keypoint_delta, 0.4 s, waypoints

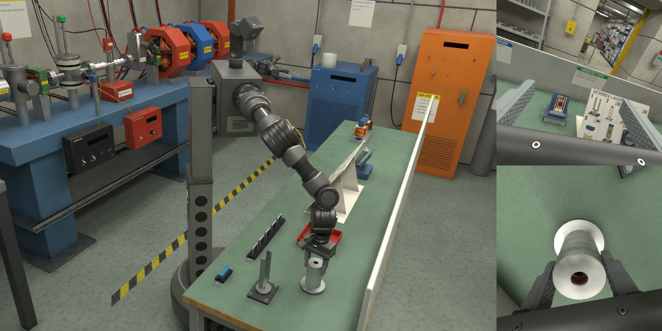R 281 920 1104, 0 100 0, -77 0 64, 55. L 290 525 2302, 85 7 -53, -51 -14 -85, 110. Base. Camera 1009, 2 44 90, 100 -5 0

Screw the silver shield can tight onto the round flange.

R500504501446500483556501518 L500500500 B500500500
